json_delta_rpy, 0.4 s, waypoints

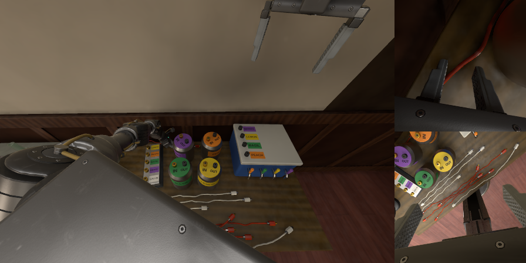R 457 11 1495, 0 0 -100, 0 -100 0, 110. L 536 474 748, 29 -27 -92, -68 -73 0, 35. Base. Camera 118 36 1610, 56 30 -77, 47 -88 0

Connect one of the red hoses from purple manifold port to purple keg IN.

{"right": {"position": {"x": -0.5, "y": 0.0, "z": 0.0}}, "left": {"position": {"x": 1.1, "y": 0.8, "z": -12.9}, "rotation": {"roll": 0.5, "pitch": -0.2, "yaw": -0.9}}}
